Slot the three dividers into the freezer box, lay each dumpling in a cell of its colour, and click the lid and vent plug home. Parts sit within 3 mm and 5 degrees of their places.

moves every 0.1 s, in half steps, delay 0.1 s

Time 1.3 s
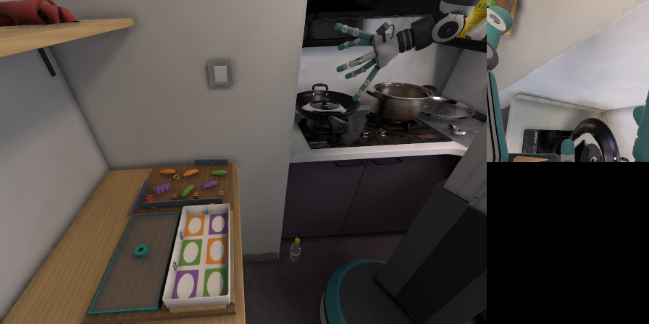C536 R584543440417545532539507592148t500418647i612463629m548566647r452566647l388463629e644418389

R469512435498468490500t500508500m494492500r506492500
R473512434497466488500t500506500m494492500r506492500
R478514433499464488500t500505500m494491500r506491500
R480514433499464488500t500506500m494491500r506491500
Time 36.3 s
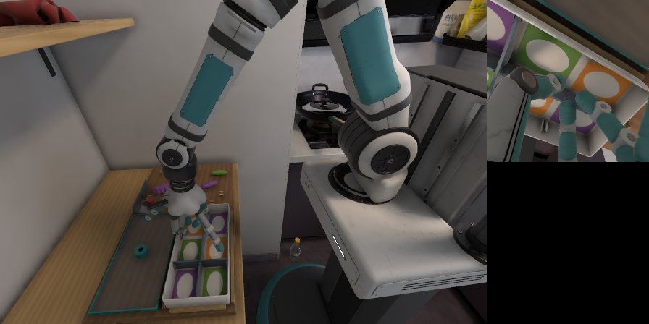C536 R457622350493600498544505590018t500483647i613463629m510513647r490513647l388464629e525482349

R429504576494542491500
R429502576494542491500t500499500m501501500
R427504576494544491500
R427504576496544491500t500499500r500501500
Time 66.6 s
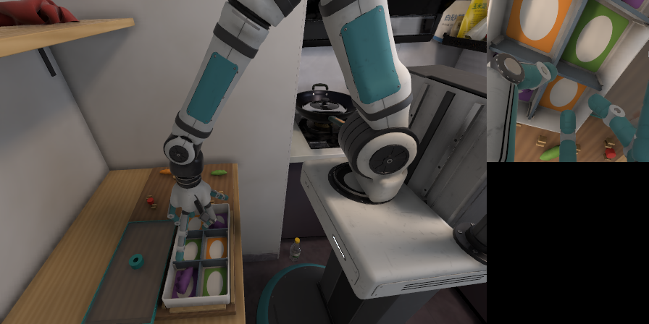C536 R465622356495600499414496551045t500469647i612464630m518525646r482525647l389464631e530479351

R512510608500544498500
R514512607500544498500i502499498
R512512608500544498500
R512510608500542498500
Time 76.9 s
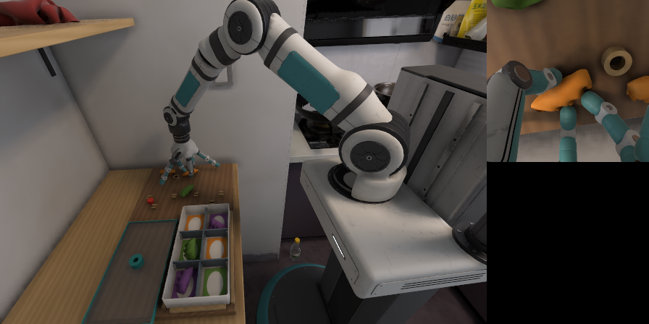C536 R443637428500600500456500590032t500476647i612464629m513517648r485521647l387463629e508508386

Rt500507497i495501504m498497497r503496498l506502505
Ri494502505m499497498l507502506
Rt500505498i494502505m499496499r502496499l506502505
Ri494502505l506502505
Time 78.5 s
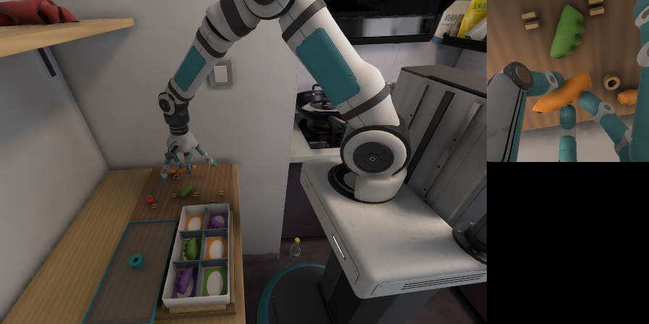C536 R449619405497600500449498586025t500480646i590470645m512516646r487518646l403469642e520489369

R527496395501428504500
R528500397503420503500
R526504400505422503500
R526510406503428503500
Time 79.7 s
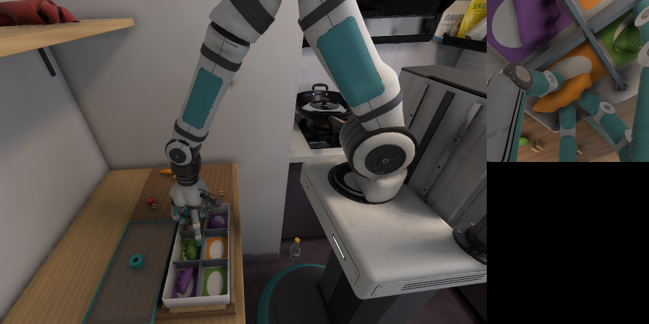C536 R459631362491600500400491495026t500479646i589471645m512516646r487518646l403468642e522484353

Rt500499500m501501500
Rt500499500m501501500r499501500
Rt500498500i502499499m502502500r499502500l498499499
Rt500498500r499501500
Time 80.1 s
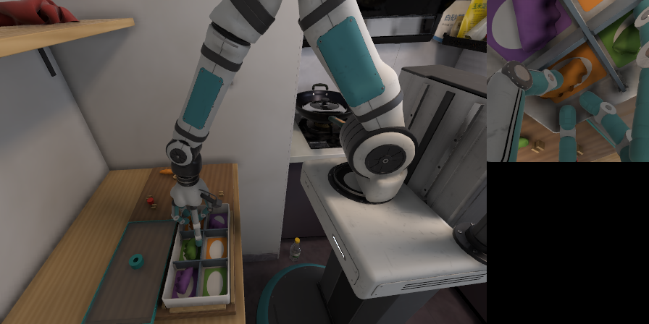C536 R459631362491600500400491495029t500478646i590471645m513517646r486519646l404468642e522484353

Rr500499500l499500500
Ri501499499r500499500
hold
hold
Ri501498499
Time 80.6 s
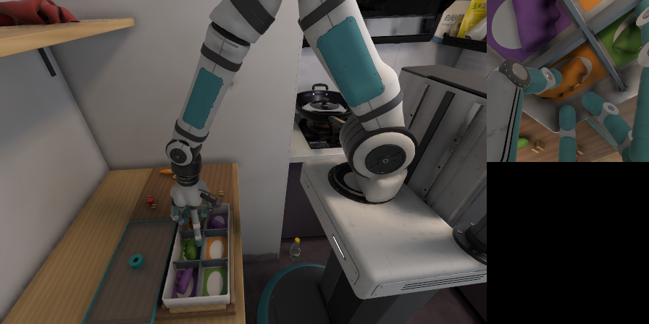C536 R459631362491600500400491496031t500476646i591471644m514518646r486519646l402468641e522484353

hold
R502500502i502498499
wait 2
R502498502
hold
Rt500499500m500501500r500501500
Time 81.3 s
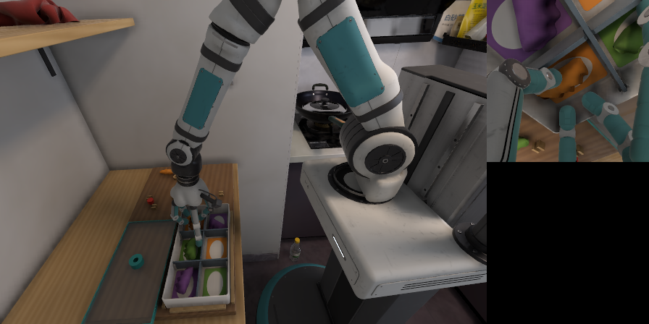C536 R459631362491600500400491496031t500476646i592470644m514518646r486519646l402468641e522484353

R502492502t500495500i506497496m503505500r498504500l495498496
R500484502t500498500i510496494m501503500r499502500l493498495
R496472511498506498500t500496500i512495492m503504500r497504500l495498496
R487462525498518498500i514495489r498502501l491497493
R471464554498536498500t500496501i511497492m502503501r498503501l491497493
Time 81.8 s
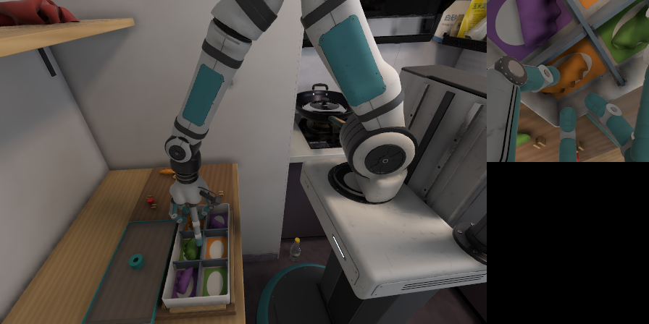C536 R458627363492600499400492499039t500472646i603466637m516522646r484522646l397466638e525483354

R458478575497552497500
R451494589495562497500i504499497m501501500l496499496
R448504594495566497500l496499496
R448510596497568497500
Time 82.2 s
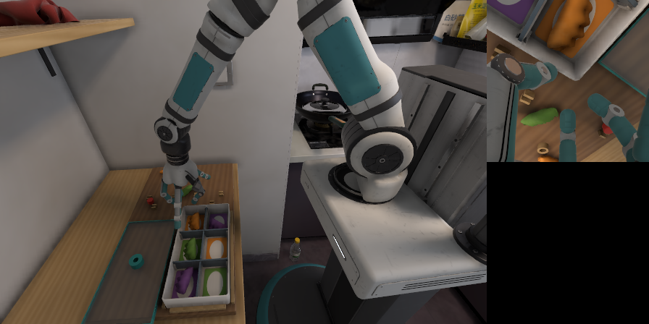C536 R449623379494600499408494538045t500469647i612463629m518524647r482524647l391465633e519487362

R448512596497568497500
R448512596498568498500
R446512596500568498500
R446514595500568498500
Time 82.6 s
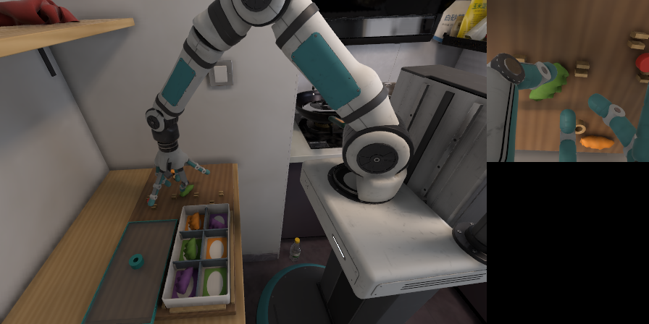C536 R437626400496600499438498578045t500469647i613463629m518524646r482524647l391465633e510498372

R448514594500568498500
R448512594500568498500
R449512592502566498500
R456510578502556498500
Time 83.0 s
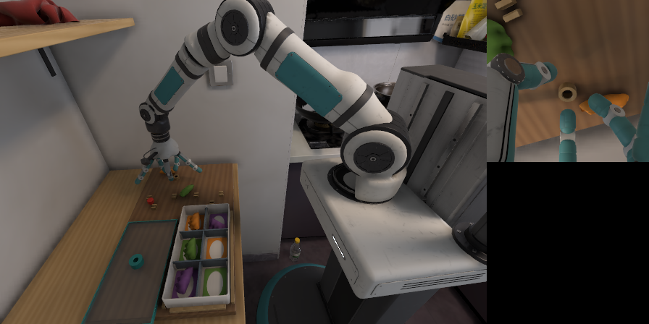C536 R426629420499600499483500599045t500469647i613463629m518525646r482524647l391465633e502514382

R467508561502544498500
R481502535500526500500
hold
hold
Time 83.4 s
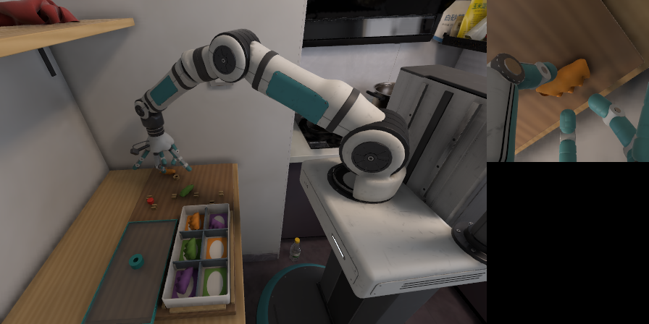C536 R419631431501600499511501599045t500469647i613463629m518525646r482524647l391465633e499523386

hold
hold
hold
R500498498
hold
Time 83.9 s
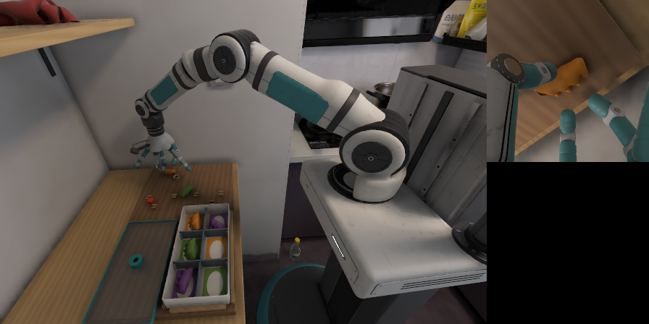C536 R419631431500600500510500599045t500469647i613463629m518525646r482524647l391465633e499523386

hold
R502496498
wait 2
R505510497502506502500
R507522496502508502500t500502500m499499500r501499500
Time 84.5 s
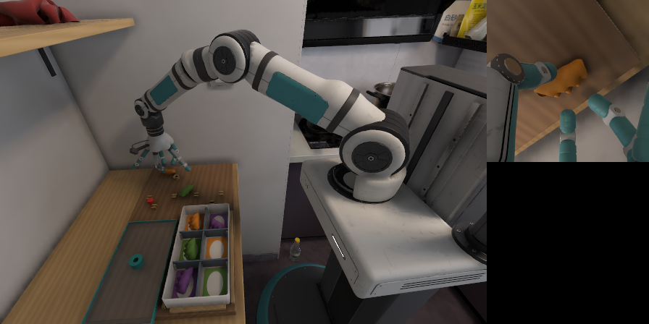C536 R419631431500600500510500599045t500469647i613463629m518525646r482524647l391465633e499523386

R505528495500506500500t500506500m497496500r503496500
R503524497
R502514500t500506500m497496500r503496500
Rt500506500m497496500r503496500
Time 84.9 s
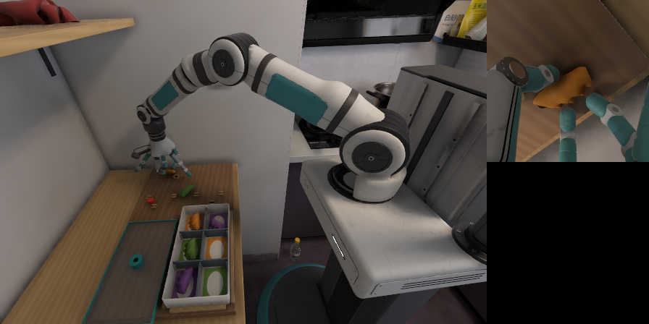C536 R420637430500600500515500599036t500475647i613463629m516521647r485521647l391465633e498525386

Rt500506500m497496500r499500500
Rt500500499m497496500r499501500
R503500497m497496500
Rt500504498m499499499r501498499
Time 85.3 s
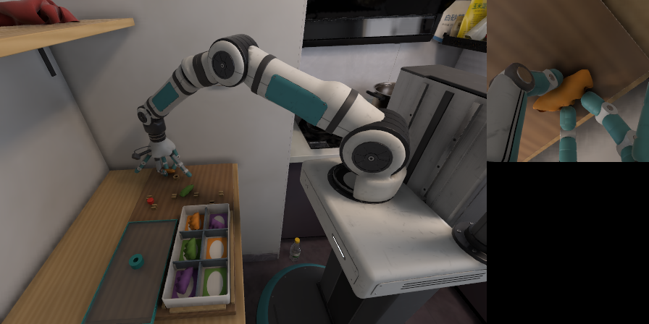C536 R420637430500600500514500599031t500477647i613463629m513518647r485521647l391465633e498525386

Rt500508498i499501501m498497498r503495498l497499498
Rt500508498i496502504m497496497r504495498l501500500
Rt500507497i494502506m496495497r504494497l503501503
Rt500507497i494502505l506502505
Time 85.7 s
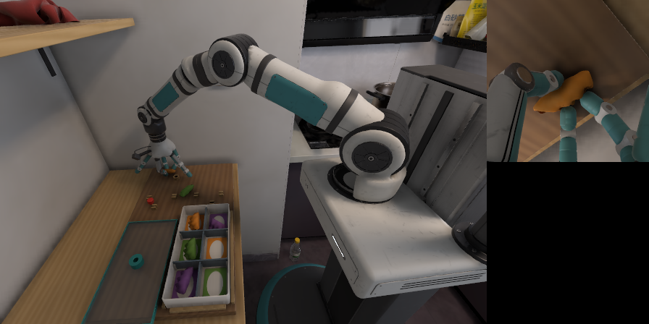C536 R420637430500600500514500599028t500480647i610464632m513517647r486520646l392465633e498525386

Ri494502505r503495498l506502505
Ri494502505l506502505
R502494498i494502505l506502504
R505474495500498500500
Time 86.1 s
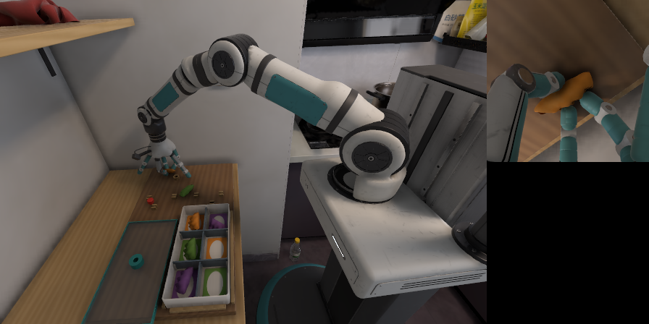C536 R420637430500600500514500599026t500481646i603467638m513517646r487520646l398467638e498525386

R509450488500494500500
R520436469500484502500m496494497l504501502
R533436447500472502500l505502503
R545450430500462500500
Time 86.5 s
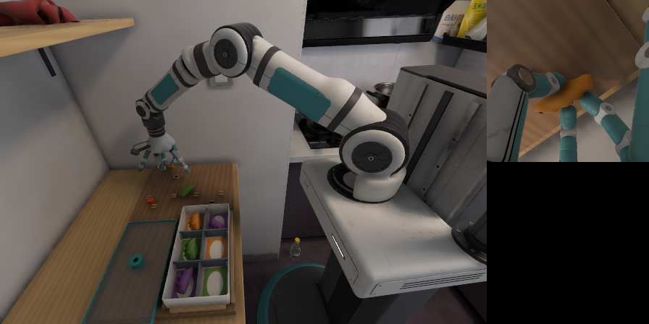C536 R423627426499600500506500600025t500482646i600468640m512517646r487519646l403468641e503512382

R551468418500456500500m497494497r503497499l504502502
R556484411500452500500
R559492407500450498500l503501501
R559496407500448498500r502497498l503501501
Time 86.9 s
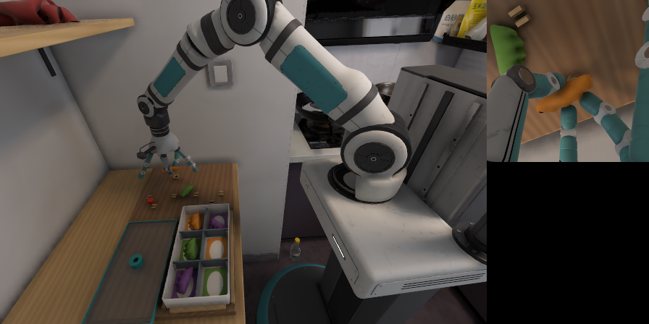C536 R432622411499600501477499597025t500482646i600468640m512517646r488519646l408470644e509501375

R559498407500448500500
R559498408500450500500
R559498408500450500500
R559498408500450500500
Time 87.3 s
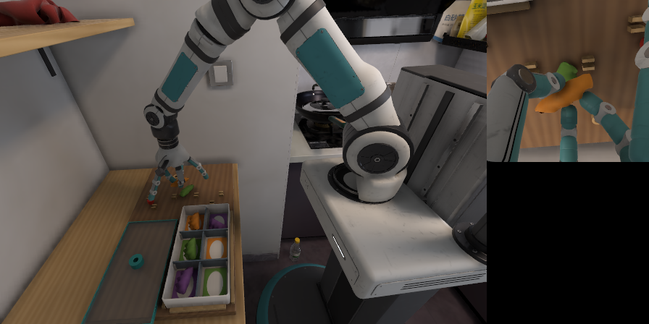C536 R446621389499600501439498579025t500482646i600468640m512517646r488519646l411471645e518488363

R559498408500448498500
R559498408498448498500
R559498408498450500500
R559498410500450500500
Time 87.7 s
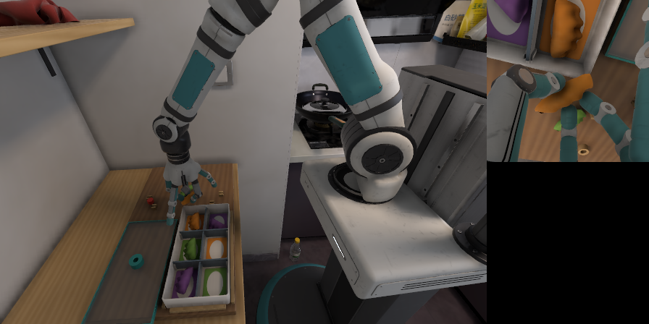C536 R458621369499600500414499550025t500482646i600468640m512517646r488519646l411471645e526481354

R557500411500450500500
R554504416500454500500
R550510423500458498500
R544518434498462498500t501505498m495495497r502498499
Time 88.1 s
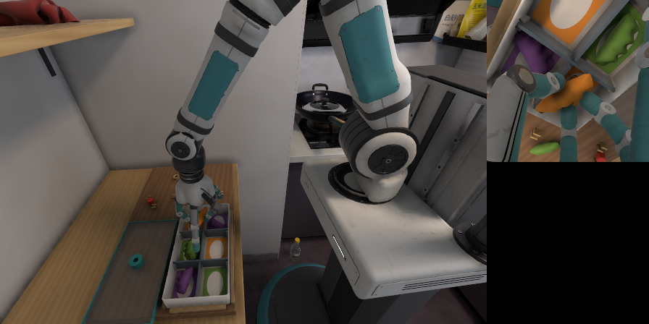C536 R470622350498600501402498517025t500482646i600468640m512517646r488519646l411471645e533478347

R537526446498468500500
R526534463498480500500
R515536478500488500500t501503498m497496497r502499499
R506524492t500501499m500498499r500499499
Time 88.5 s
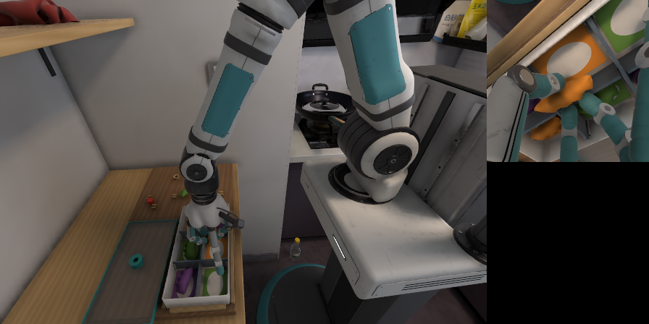C536 R477628340498600500400498497025t500482646i600468640m511517646r488519646l411471645e530479343

Rt500499500m501500500r499500500
hold
Rt500499500m501501500r499501500
Rm501501500r499502500
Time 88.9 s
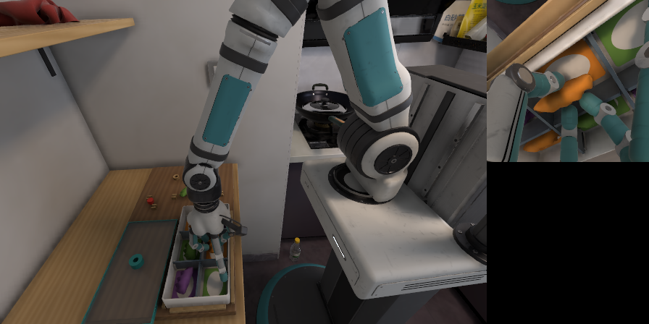C536 R477631339498600500400498496027t500481646i600468640m512518646r488520646l411471645e529480343

Rt500497500m503503500r497503500
Rr497504501
Rr497504501
Rr497504501
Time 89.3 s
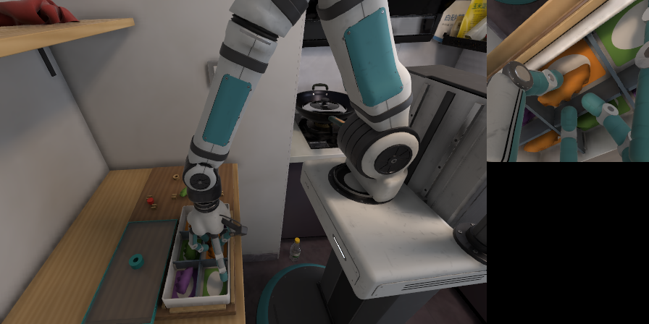C536 R477631339498600500400498496031t500478646i600468640m514520646r486521645l411471645e529480343

Rr497504501
Rr497505501
hold
Rr498505502
hold
Rt500497500i502499499m501503501r497507503l497499499
R500494502t500494500i507498495m503504500r494509502l488496494
R498488502t500496500i505498496m502502500r495508503l487495492
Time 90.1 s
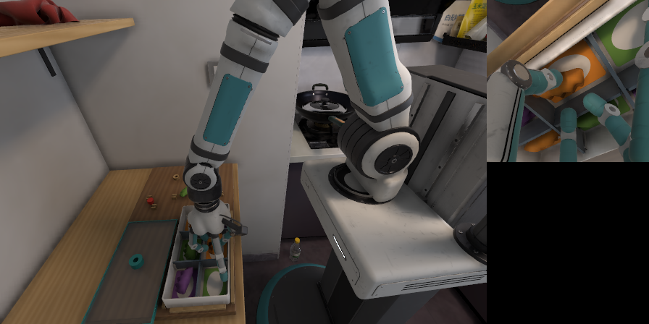C536 R478630339498600500400498496036t500476646i601467639m515521646r485523645l409471644e530479343

R495474507498502500500t500496500m503503500r493510502l487496492
R489460517498506500500t500497500i504498497r494510502l488496491
R482458539500516498500t500497500r497503500l491497492
R469466562499526496500i508497493r502496499l495498495
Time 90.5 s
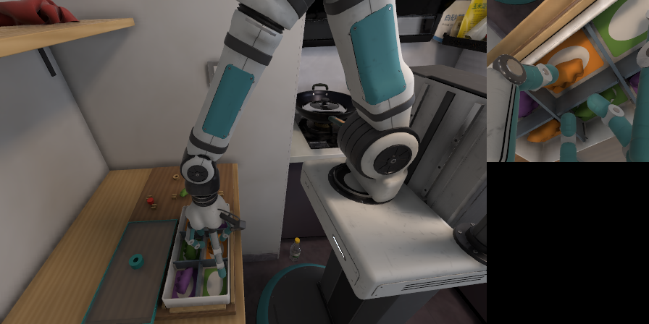C536 R476624341498600500400498499050t500470646i605466636m518525646r477532648l391465633e534477345

R459482579499532496500i505498495r504494499l496499496
R454498586499534496500i505499495r504494499l496499496
R451510589499536496500
R451516589500538498500
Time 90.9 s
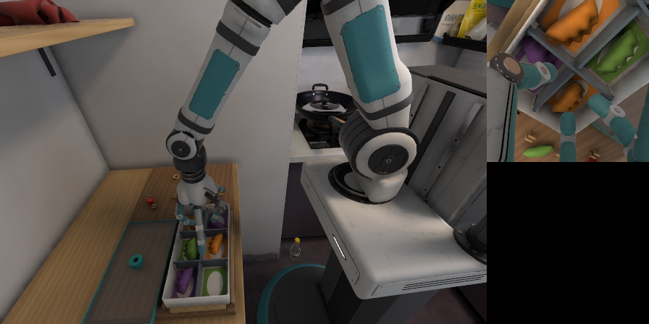C536 R467622358501600499403502523047t500469646i611464631m518525647r481526647l391465633e528480352

R453518589500538498500
R453518589501536496500
R453518591501524496500
R453518589500512498500
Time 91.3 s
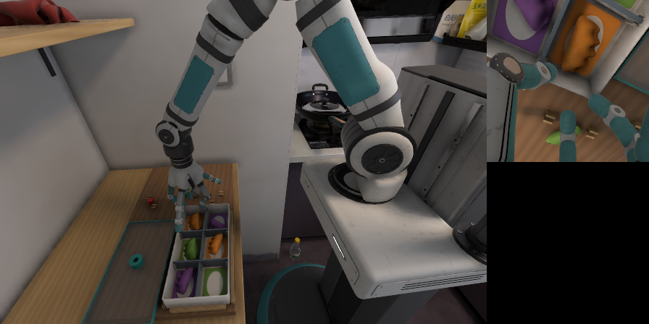C536 R456626377504600497412505548046t500469646i612464629m518525647r482525646l391465633e518488361

R454516586500506498500
R457516582500502498500
R464512568
R474508549
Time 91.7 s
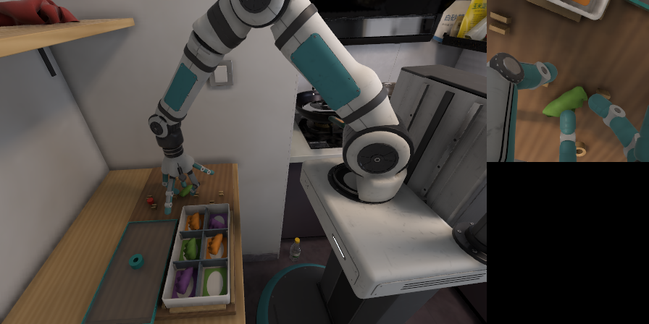C536 R446630395506600496414507551046t500469646i612464629m518525647r482525646l391465633e510497370

R487504525502500500500
hold
hold
hold
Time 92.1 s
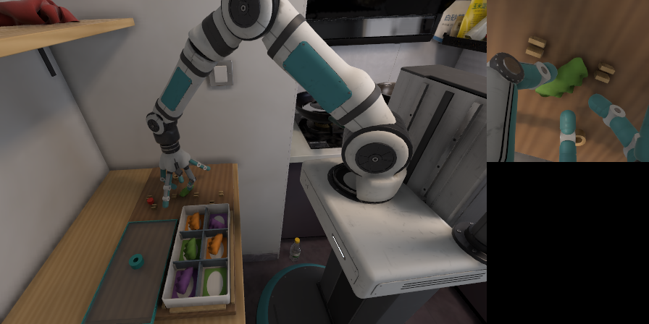C536 R443631400506600496414507551046t500469646i612464629m518525647r482525646l391465633e509499372

R503510495500496502500
R503522493500492502500t500501500m499499500r501499500l496498496
R503528495t500504500m497496500r503496500
R502524498
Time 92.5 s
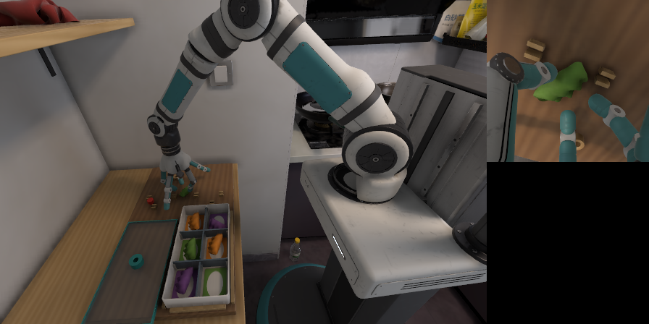C536 R443634399506600497412506548045t500470646i612464629m518525647r482525646l391465633e507501372

R502514500t500504500m497496500r503496500
Rt500504500m497496500r503496500
Rt500504500m497496500r503496500
Rt500504500m497496500r499501500
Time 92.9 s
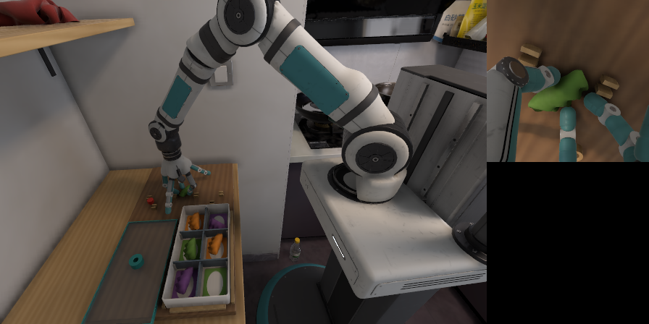C536 R443637399506600497412506548034t500475646i612464629m514520647r485521647l390464632e506502373

Rt500499500m497496500
Rm497496500
Rt500501500m500499500r500499500
Rt500505499i499500501m498498498r502496499l498500498
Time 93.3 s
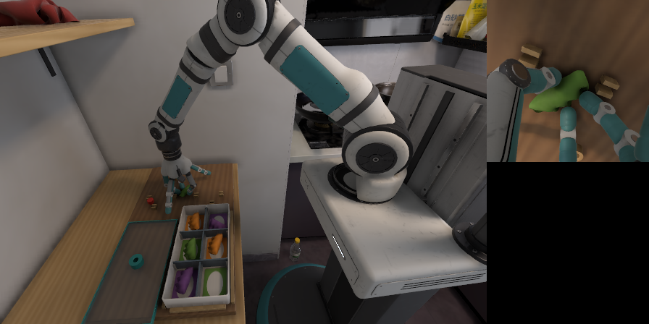C536 R443637399506600497412506548032t500475647i612464629m511516647r484522647l390464632e506502373

Rt500506498i497501503m498497497r503495498l501501501
Rt500504498i496501504m498497498r502497498l502501502
Ri494502505l502501502
Ri494502505l502500501
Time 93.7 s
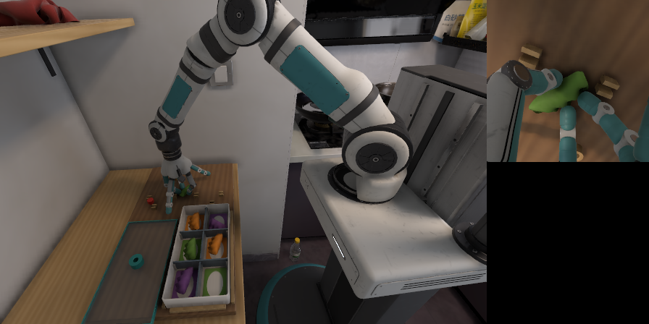C536 R443637399506600497412506548028t500478646i610465632m511515646r486520646l393465635e506502373

Rt500503499i494502505l502501502
Ri494502505m499497499l502501502
R503484497i494502504r502498499l504501503
R504460491500498500500t500504498l502500502
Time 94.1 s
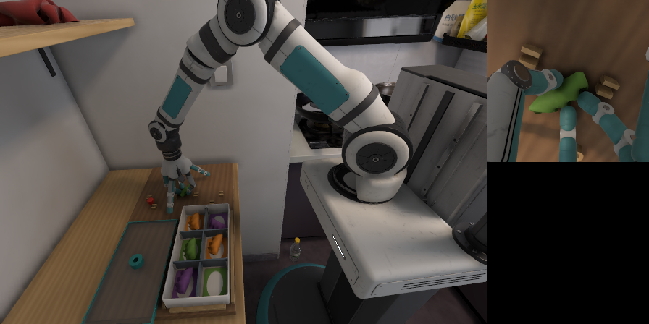C536 R444637399506600497412507548027t500478646i602467638m511515646r486520646l395466636e507501372

R513440475500494500500i497501502r502497499
R523436450498490502500i496501502m498497498
R532446427498486502500i495501503m498496498l501500500
R539462409500484502500r502497499l502501502
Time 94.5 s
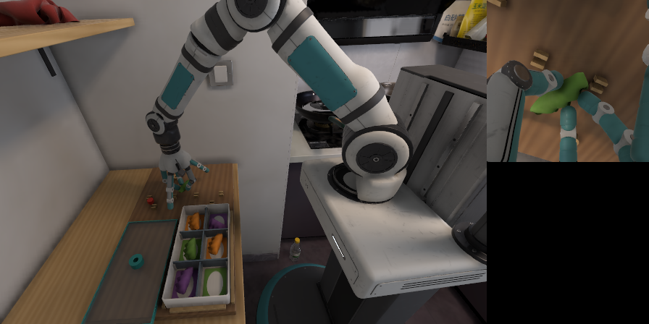C536 R446626393505600497410506544027t500479645i598468641m511515646r486520646l397466638e512494368

R543480400500482502500i497501502l504502503
R544492396500480502500i497501501l504502503
R546496395498480502500t500504498m497496497r503497498l502501501
R546498395498482502500i497501501m497496498l502500501
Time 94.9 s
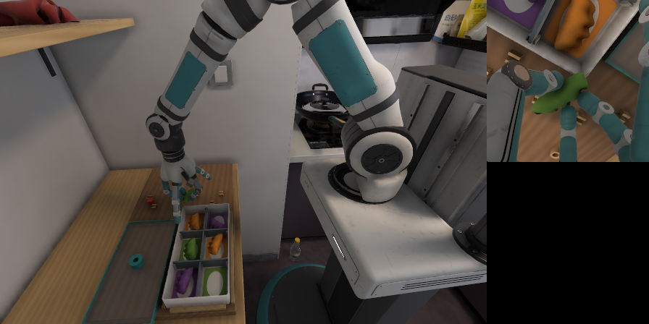C536 R455621370503600498405504530026t500479645i592470644m511515646r487519646l402468641e523484355

R546498395501482504500i498501501l502500501
R546498395501480504500i498501501l504501502
R544498396498480502500
R544500398498480502500
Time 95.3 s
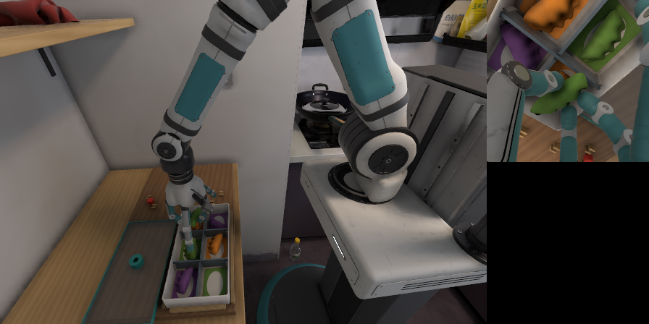C536 R464621350501600500402501518025t500480645i590471644m510515646r487519646l404469642e528480348

R545502399498482502500t500503499r502496499l503501502
R542506406498482502500
R538512415500484502500
R530520427500486502500
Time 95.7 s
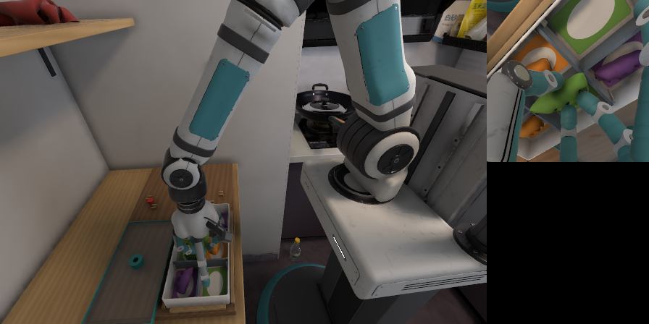C536 R474622326499600500400499503025t500479645i590471645m510514646r488519646l408470644e534478338

R524530445498490500500t500504499r502497498l499500499
R517538465498494500500
R509532484498496500500t500502499m499498499r501498499l499500500
R503516495t500500499m500499500r500500501l500500501
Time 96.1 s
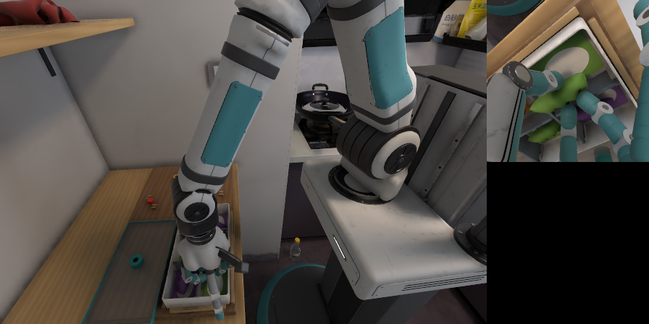C536 R478630315498600500400498496024t500479646i590471645m510514646r488519646l408470644e530481332

Rt500499500m500501500r499500500l501500501
Rt500499500m501501500r499501500
Rt500499500m501501500r499502500
Rt500498500m501501500r499502500l502500500
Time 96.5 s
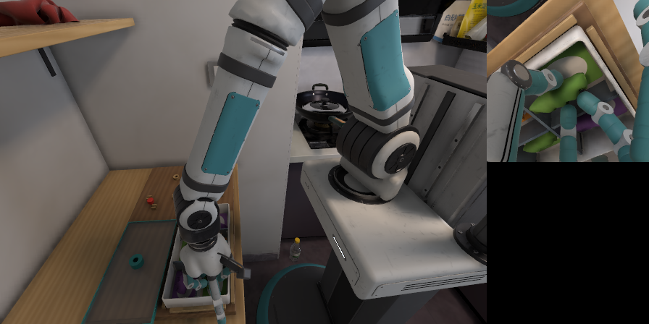C536 R478631315498600500400498495027t500478646i590471645m511515646r487519646l410471646e529481332

Rm501502500r498503500l502501500
Rl496499497
Rm501501500r498504501
hold
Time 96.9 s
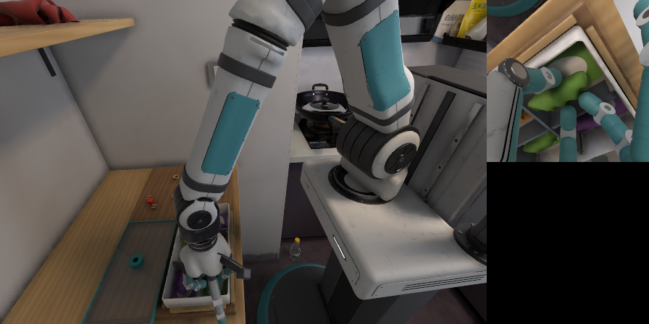C536 R478631315498600500400498496030t500476646i590471645m512517646r486520645l415472649e529481332

hold
hold
R500492502t500497500i502500499m502503500r496507502l493498496
R498484502t500498500i508498496r497506502l488496493
R489470507t500495500i511496494m505506500r495509501l481494487
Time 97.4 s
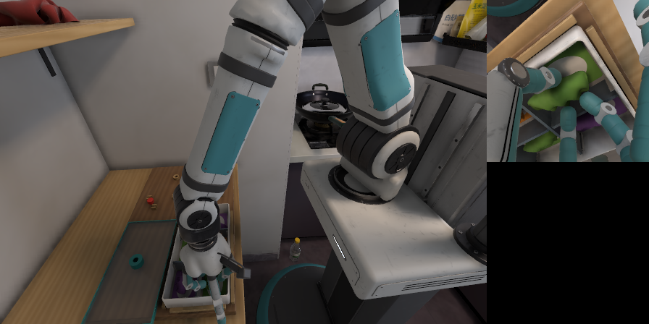C536 R478630315498600500400498496034t500474646i591471644m513518646r484522646l412471647e530480333

R472460511t500498500i512496493m503504500r496506501l486495491
R445466519t500495501i511496492m504505501r497502500l483495487
R421478524t500496501i511496492m503504501r499499500l488496490
R406494528502500498500i508497493l492498493
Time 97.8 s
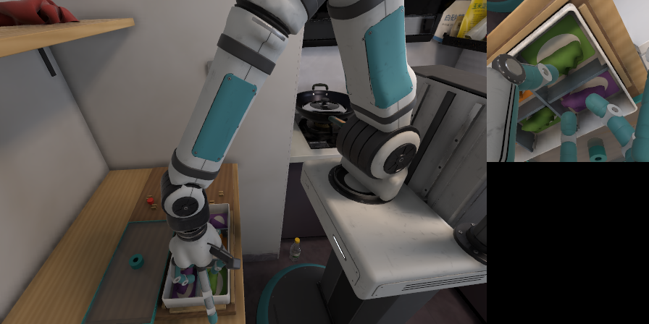C536 R470623317498600500400498495047t500470646i605466636m517524646r480528647l396466637e529480335

R400504529i505498495m502502500r501499500
R398508530i503499497
R398510532500502500500
R400512531l496498496
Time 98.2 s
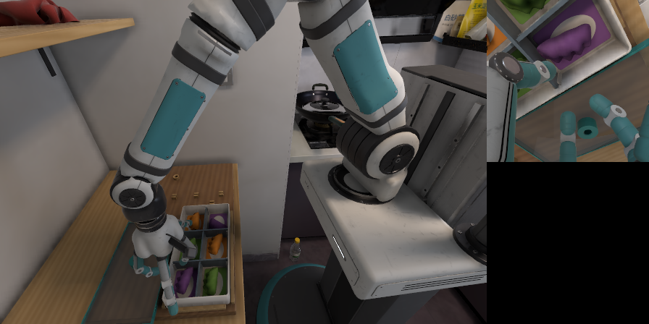C536 R448624323500600500400500496049t500468647i612463630m519526647r481527647l394466635e515489336

R404512528
R421508524
R441506520
R470502511
